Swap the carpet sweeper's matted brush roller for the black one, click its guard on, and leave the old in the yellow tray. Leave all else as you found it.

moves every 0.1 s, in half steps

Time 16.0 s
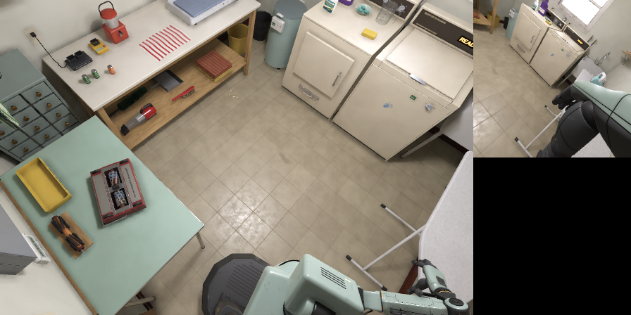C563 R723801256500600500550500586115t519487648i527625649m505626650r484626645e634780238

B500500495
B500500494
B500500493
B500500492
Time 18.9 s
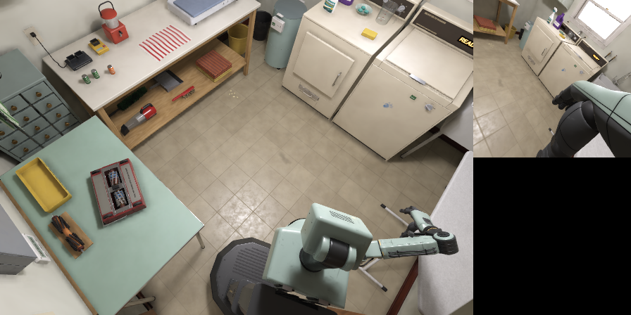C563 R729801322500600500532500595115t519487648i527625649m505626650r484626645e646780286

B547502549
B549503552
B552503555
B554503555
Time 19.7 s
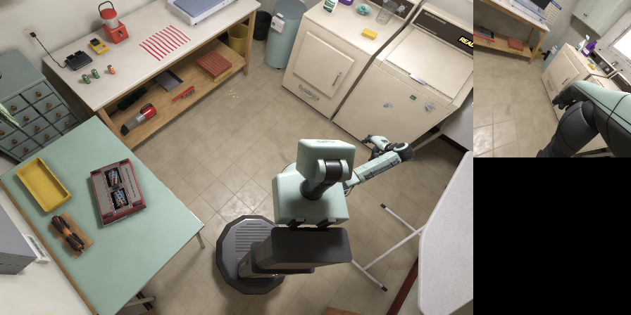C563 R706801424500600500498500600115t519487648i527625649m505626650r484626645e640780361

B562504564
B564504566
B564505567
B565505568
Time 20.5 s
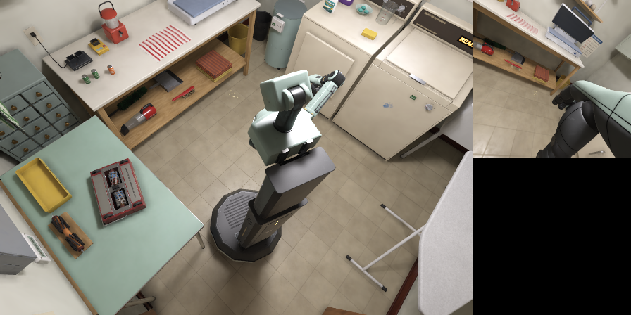C563 R631801527500600500456500590115t519487648i527625649m505626650r484626645e598780443

B566505568
B566505567
B565505566
B564504565
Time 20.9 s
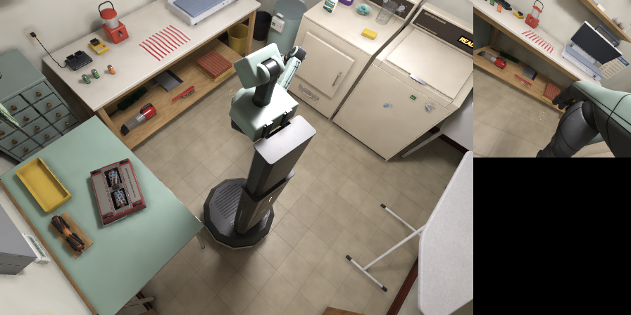C563 R578801565500600500437500578115t519487648i527625649m505626650r484626645e564780475

B563504563
B562504563
B560504562
B558504559
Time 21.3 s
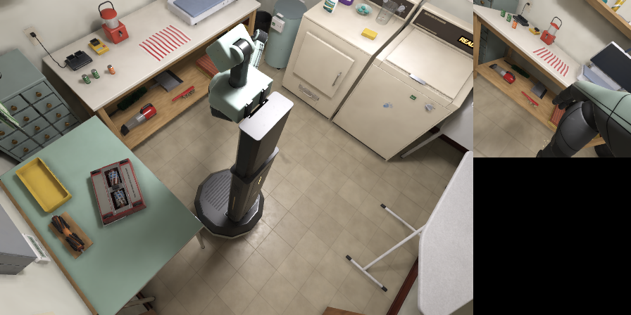C563 R522801589500600500423500564115t519487648i527625649m505626650r484626645e527780499

B557504556
B555503554
B553503552
R502502499 B551503550
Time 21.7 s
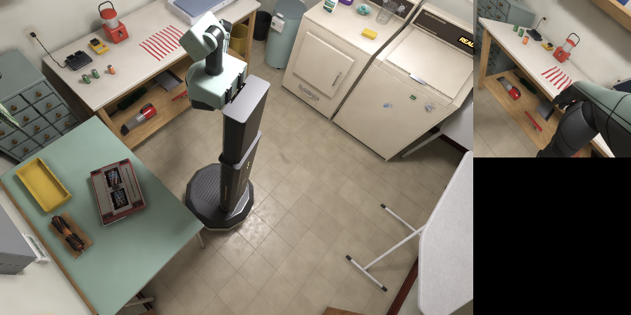C563 R468801601500600500412500548115t519487648i527625649m505626650r484626645e490780513

B549502547
B546502544
B543502543
B540502540
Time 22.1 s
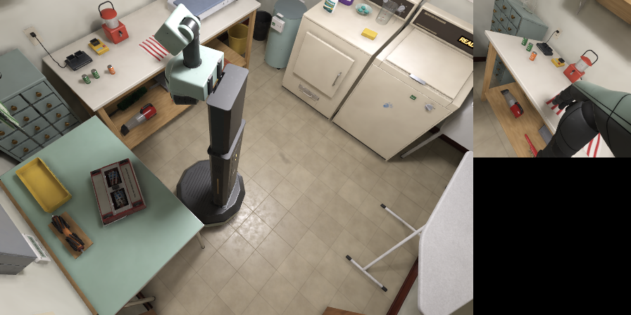C563 R422801603500600500406500534115t519487648i527625649m505626650r484626645e457780519

B538502536
B535501532
B532501529
B528501527
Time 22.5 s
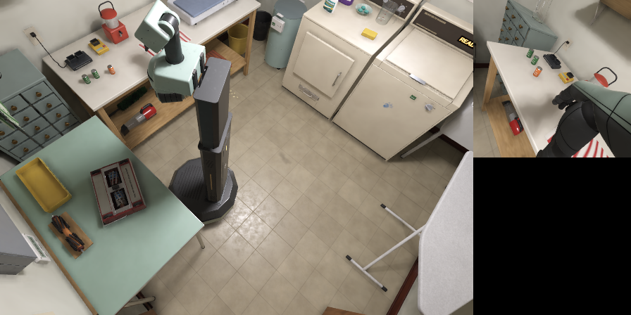C563 R388801599500600500403500523115t519487648i527625649m505626650r484626645e432780520

R504500499 B525501523
B522500519
B519500516
R502502502 B515500514
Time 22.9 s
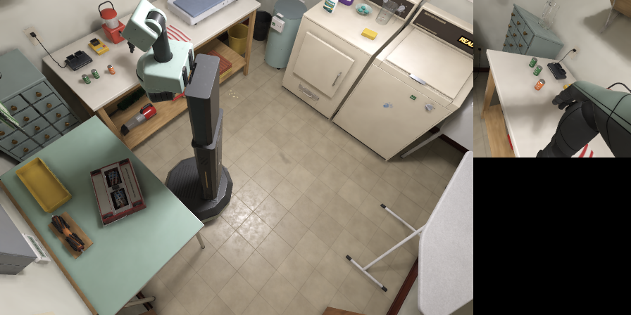C563 R367801596500600500401500516115t519487648i527625649m505626650r484626645e416780520

B511500512
B508500509
B504500506
hold
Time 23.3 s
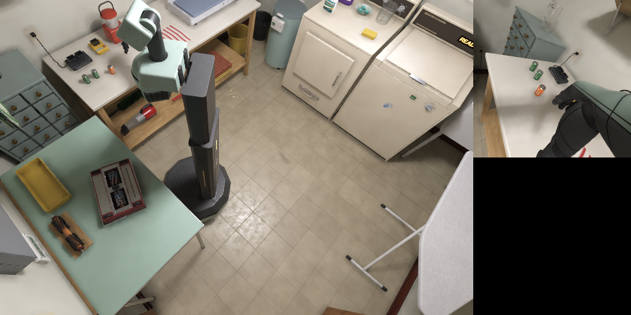C563 R359801594500600500401500514115t519487648i527625649m505626650r484626645e411779520

hold
B500500500
E514501
E541503
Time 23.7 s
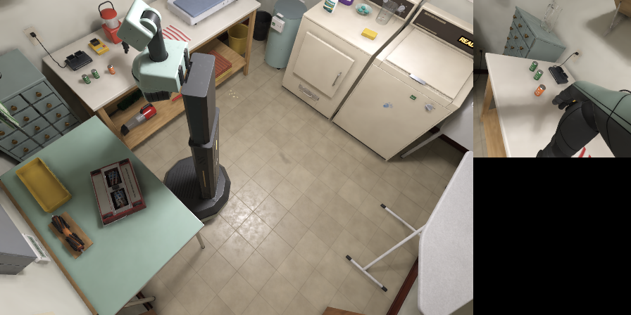C563 R360801594500600500401500514115t519487648i527625649m505626650r484626645e411780520

E574506
E602508
E615509
E611509
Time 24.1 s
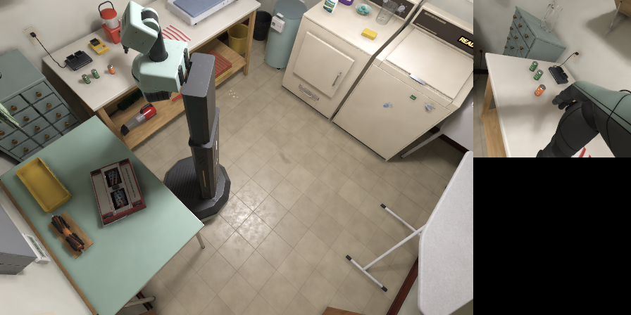C563 R360801594500600500401500514115t519487648i527625649m505626650r484626645e411780520

E589507
E555504
hold
hold
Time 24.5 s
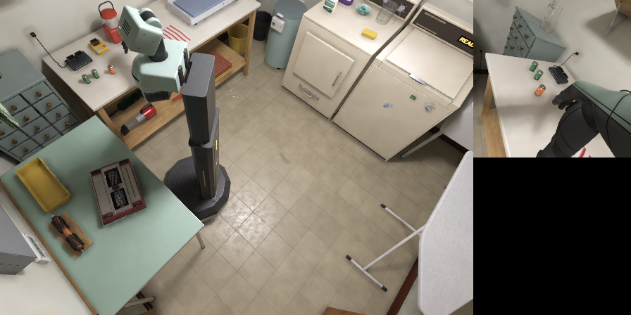C563 R360801594500600500401500514115t519487648i527625649m505626650r484626645e411780520

hold
hold
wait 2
R500500500
R500492500e500490500
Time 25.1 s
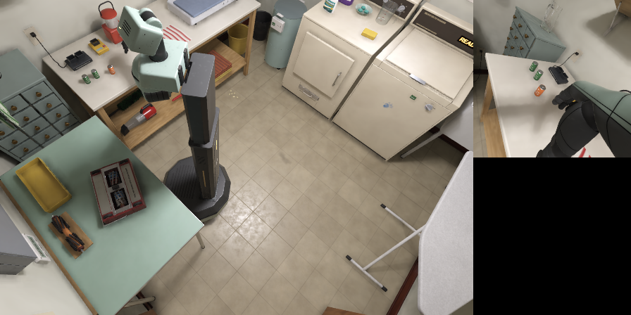C563 R360801594500600500401500514115t519487648i527625649m505626650r484626645e411779520

R500476500e500474500
R500460500e500462500
R501452498e499456502
R501452498e499456502
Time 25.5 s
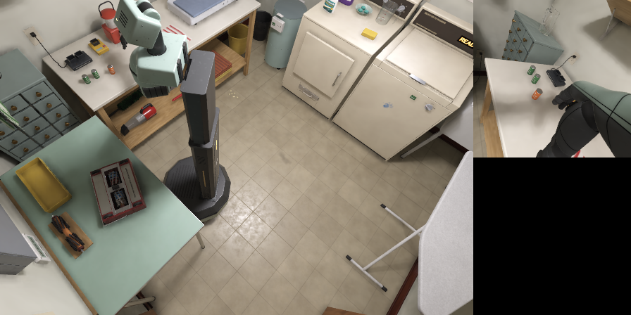C563 R360791594500600500401500514115t519487648i527625649m505626650r484626645e411772520

R500458500e499458502
R500464500e500460500
R500472500e499462497
R500488500e501476496
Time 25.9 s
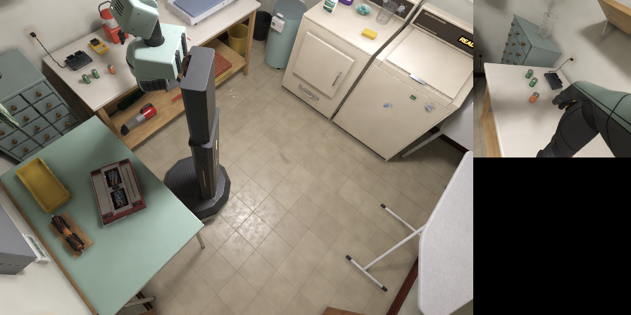C563 R360783594500600500401500514115t519487648i527625649m505626650r484626645e411763520

hold
hold
hold
hold
hold
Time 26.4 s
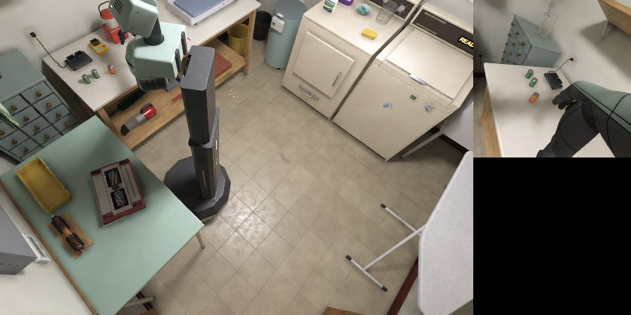C563 R360784594500600500401500514115t519487648i527625649m505626650r484626645e411762519

Ri499500500m500496500
Ri497500500m500472496r500482501
Ri494500500m501440475r500449490
Ri494500499m502440453r502427457
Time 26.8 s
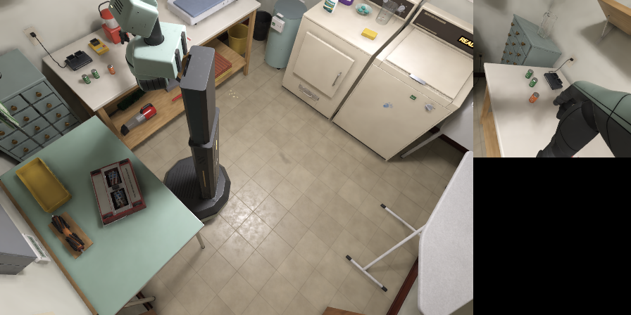C563 R360784594500600500401500514094t519487648i523624649m506577635r484586641e411762519

Rm502463450r503446438
Rm502486471r502478449
Rm501496490r501499480
Rm500498494r500500493
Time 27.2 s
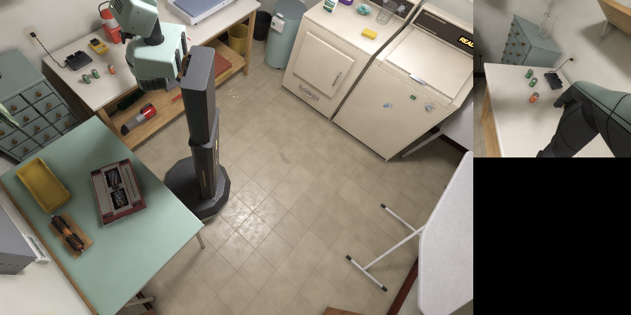C563 R360784594500600500401500514080t520487647i520620650m508553594r486549583e411762519

R498502499t500501500i499500500r500500497
R490502486500498500500t500504501i499497500
R476504470t500507501i500494500
R459508449500496500500t500509501i500491500
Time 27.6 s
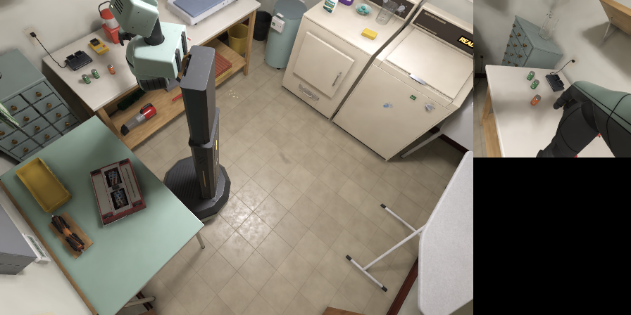C563 R356784590500600500401500513071t520493649i520614650m507552590r486548580e409764518

R447510432500492500500t500511500i500491499
R439512422500492500500t500511500i500490500
R436510419500492500500t500511500i500490497
R435510417499492502500t500509499i500490491
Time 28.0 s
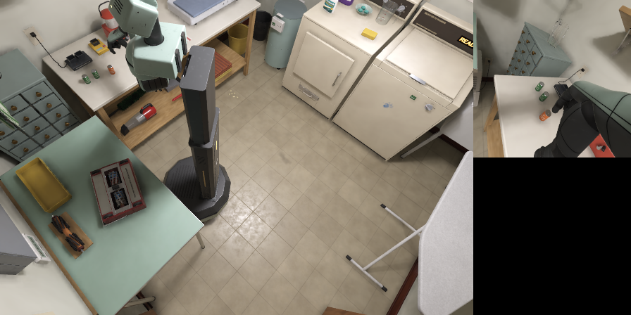C563 R342786572500600501400500506050t520507649i520600648m507552590r486548580e404771508

R436512415499492502500t500509494i501490486
R439514414497492501500t501511486i502491484
R442512414497490501500t501510483i501497492
R446512412499490502500t501505489i501497495
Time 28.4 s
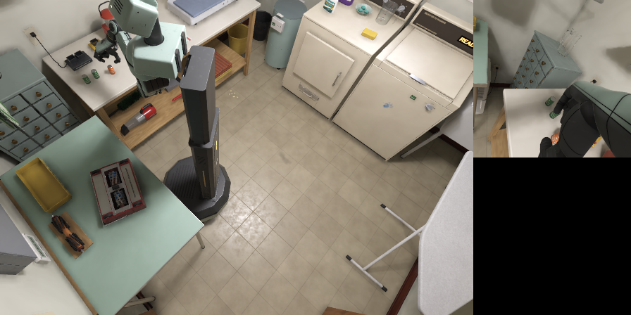C563 R329788553500600500400500500032t521521633i521590632m507552590r486548580e398777498

R450512408499492502500t501505493
R454512405499492502500t500505500i501495499m500500499r500500499
R458512403500492500500t500499500i500499500r501500500
R464512402500492500500t500501499
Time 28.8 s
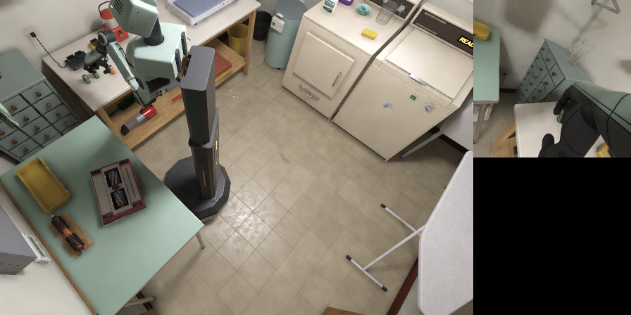C563 R319791532499600501400499494027t521523631i522587631m507552589r487548579e395782487

R469512401499490502500r500500501
R475512400497490501500
R480512399497492501500
R487512396499492502500
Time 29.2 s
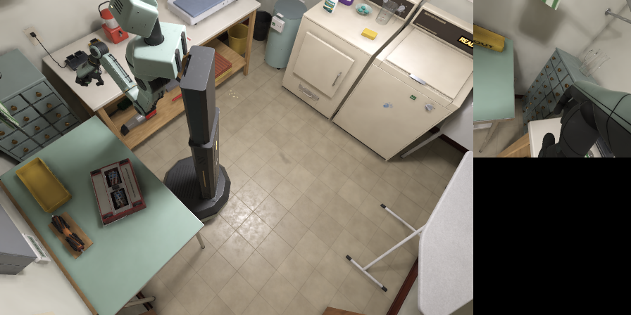C563 R313793509499600500401499487026t522525629i522588631m507552589r487548580e395787475

R493512395499492502500
R500512395497492501500
R506510396497492501500
R512510398500492500500
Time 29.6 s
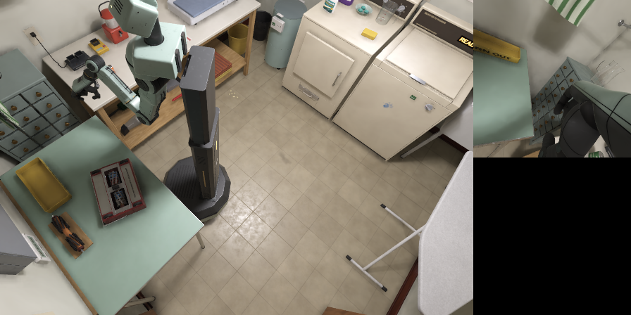C563 R314795486498600500402498481026t522525629i522588631m507552589r487548580e400792463

R518512397500492500500
R523512396497492501500
R526510398497494501500
R531508401498494499500
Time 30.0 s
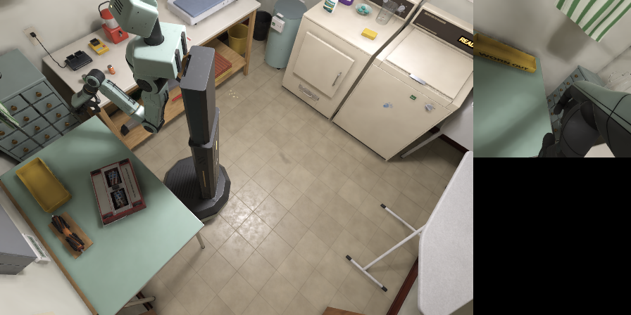C563 R319797462498600500403498476026t522525629i522588631m507552589r487548580e408796453

R536510402498492499500
R539510404
R543508406497494501500
R545508405497494501500
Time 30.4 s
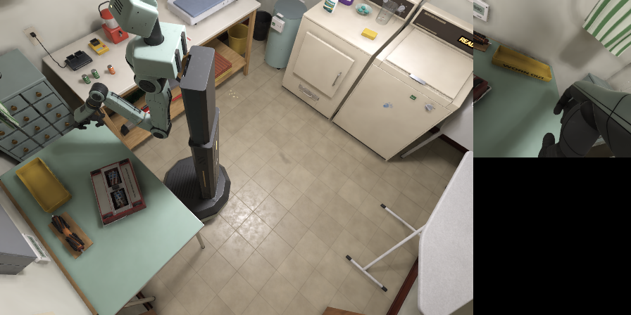C563 R328798441498600500404498472026t522525629i522588631m507552589r487548580e419799445

R547510406499494502500
R547510406500494500500
R547508406498494499500
R546508408497494501500
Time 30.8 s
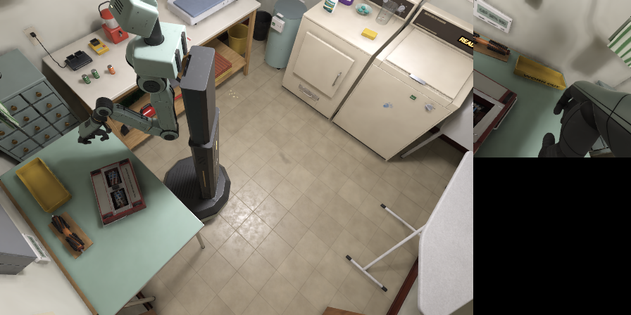C563 R338800420497600500405497468026t522525629i522588631m507552589r487548580e431799443

R544508411497494501500
R543508416498494499500
R542508418498494499500
R539508418497494501500
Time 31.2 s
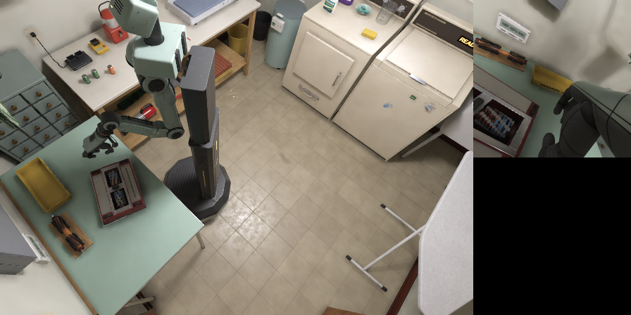C563 R348801401497600500407497464026t522525629i522588631m507552589r487548580e436799445

R539508418497494501500
R539508418498494499500
R540508416
R542508415498496499500
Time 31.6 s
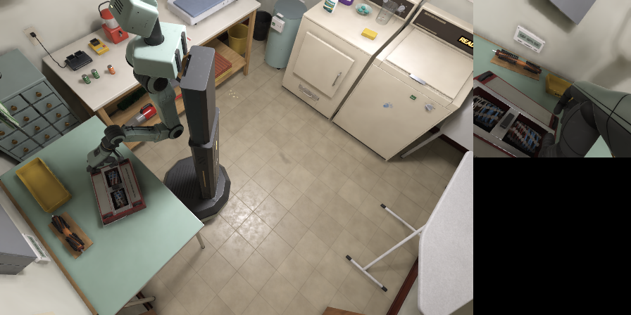C563 R357803382497600499408497461026t522525629i522588631m507552589r487548580e434799446

R542512415498494499500
R540518421498494499500
R529526445
R513534473498498499500
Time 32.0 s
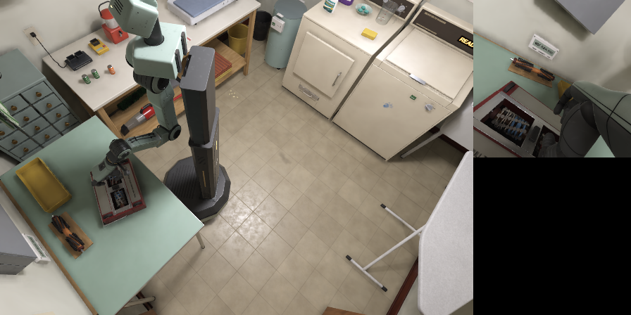C563 R364807367497600499409497458026t522525629i522588631m507552589r487548580e431799444

R504528493498498499500
R500512500
hold
hold
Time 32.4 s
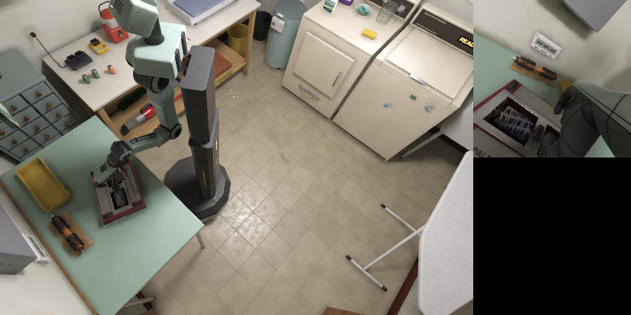C563 R364809367497600499410497457026t522525629i522588631m507552589r487548580e432799445

hold
hold
R499502502
hold
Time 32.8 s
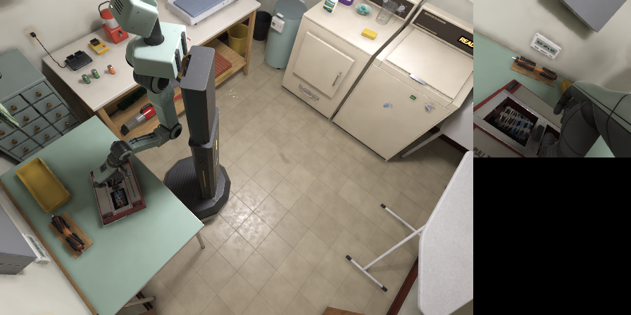C563 R364809367497600498410497457026t522525629i522588631m507552589r487548580e432799445

hold
R500522500
R499540502
R499550502
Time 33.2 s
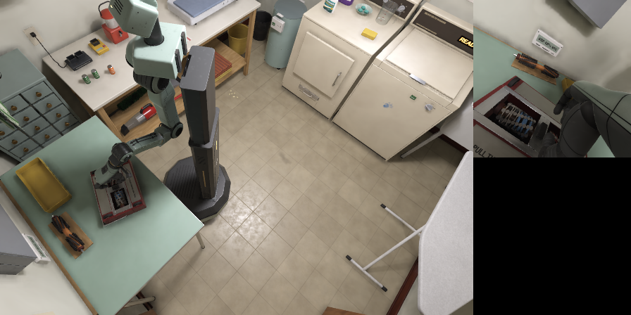C563 R364815367497600499410497457026t522525629i522588631m507552589r487548580e434799447

R497552501
R497544501
R500532500
R501526498
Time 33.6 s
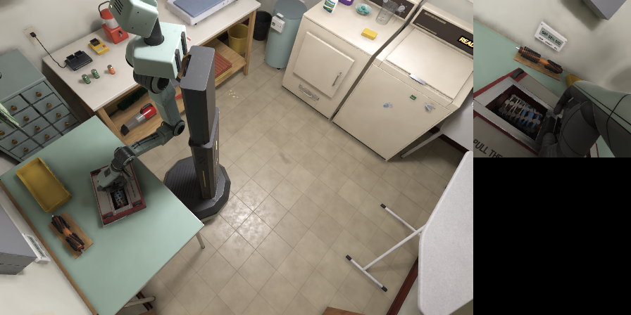C563 R364824367497600499410497457026t522525629i522588631m507552589r487548580e436799451

R502524501
hold
R499508502
R500508500502500501500t500501500i500498500
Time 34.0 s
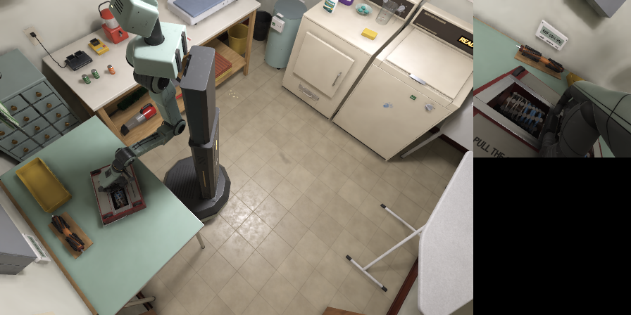C563 R364825367497600498410497457026t522525628i522588630m507552589r487548580e437799452

Rt500505500i500495500
Ri501495500
Ri501495500
Ri501495500
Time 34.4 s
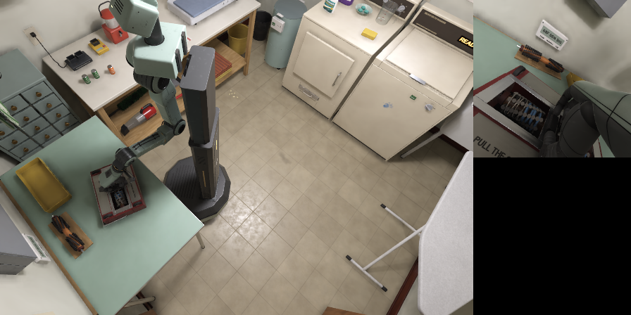C563 R364825367497600499410497457020t522528628i523582630m507552589r487548580e437799452

Ri500495500
Rt501503500i499500500
Rt501504500i500501500
hold
Rt501505499i501493498m500500499r500500498
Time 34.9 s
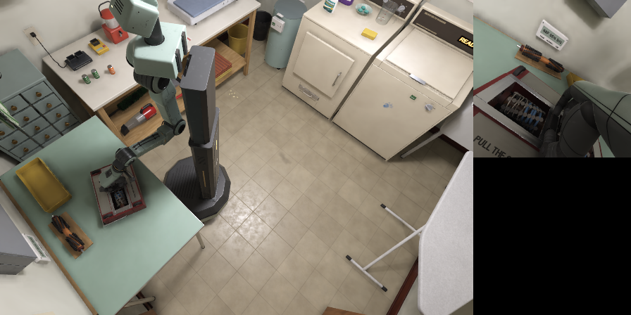C563 R364825367497600499410497457017t522531628i523582630m507552589r487548580e437799452

Rt501511497i502486495m501500496r500500496
R497506501t502517494i503481492
Rm500500496r500500496
Rt502519494i503482492m500500496r500500497
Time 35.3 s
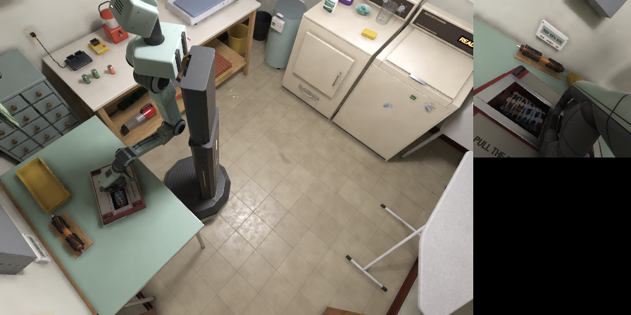C563 R364825367497600499410497457015t522532628i523579630m508552584r487549575e437799452

Rm500500496r500500497
Rt502518493m500500496r500501497
hold
Rm500500496r500501497
